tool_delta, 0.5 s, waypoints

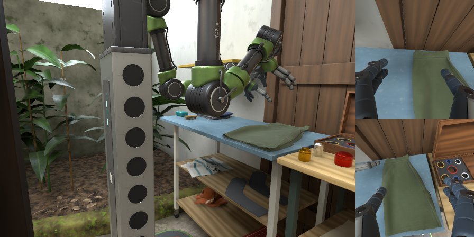R 424 20 924, 62 72 31, 45 0 -89, 119, tips 0 -69 145, 12 68 147, -12 68 147. L 456 105 1193, 66 67 33, 45 0 -89, 110, tips 0 64 145, 12 -63 146, -12 -63 147. Base. Camera 1073, 0 18 98, 100 0 0

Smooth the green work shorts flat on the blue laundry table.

R500499500500500500501t500500500i500500500m500501500 L500500500500500500501t500501500i500500500m500501500 B502495529
